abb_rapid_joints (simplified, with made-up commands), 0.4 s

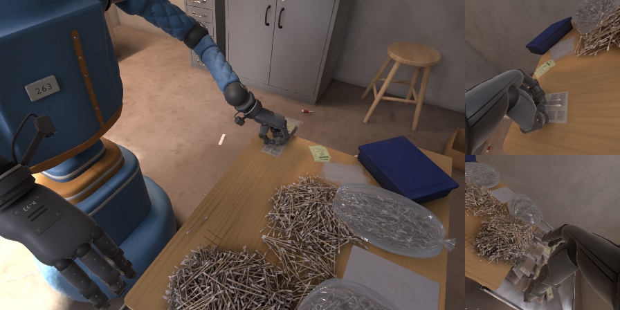R joints 72 59 -53 127 50 -87 58, 549 -260 261, 0 0 -100, 100 0 0, 96, tips 17 -13 122, 29 106 123, 6 107 125, -18 107 121. L joints 31 50 -44 100 1 -60 84, 584 371 4, 19 0 -98, -85 -49 -17, 0, tips 17 -39 107, 24 -51 109, 6 -44 69, -13 -41 60. Torso joints 181. Camera 821 -329 656, -36 62 -70, 87 50 0
T_ROB_R: MoveAbsJ [72.4,59.3,-53.0,127.3,50.1,-87.1,57.8], v10, fine, tool0;
T_ROB_R: g_MoveTo 96.0;
T_ROB_R: Set_thumb [16.8,-12.7,121.9];
T_ROB_R: Set_index [29.1,106.0,123.5];
T_ROB_R: Set_middle [5.6,107.0,124.6];
T_ROB_R: Set_ring [-18.0,106.8,121.1];
T_ROB_L: MoveAbsJ [31.3,49.8,-43.7,99.8,1.5,-60.3,84.0], v10, fine, tool0;
T_ROB_L: g_MoveTo 0.0;
T_ROB_L: Set_thumb [17.2,-38.5,107.1];
T_ROB_L: Set_index [24.3,-50.8,108.8];
T_ROB_L: Set_middle [5.6,-44.0,68.5];
T_ROB_L: Set_ring [-13.3,-41.4,60.4];
Set_torso [180.6];

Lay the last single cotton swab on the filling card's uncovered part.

T_ROB_L: MoveAbsJ [31.4,50.4,-43.3,101.2,2.2,-61.4,83.6], v30, fine, tool0;
T_ROB_L: g_MoveTo 4.8;
T_ROB_L: Set_thumb [17.1,-30.7,107.1];
T_ROB_L: Set_index [25.4,-60.7,108.8];
T_ROB_L: Set_middle [5.6,-44.0,73.6];
T_ROB_L: Set_ring [-13.3,-40.4,65.5];
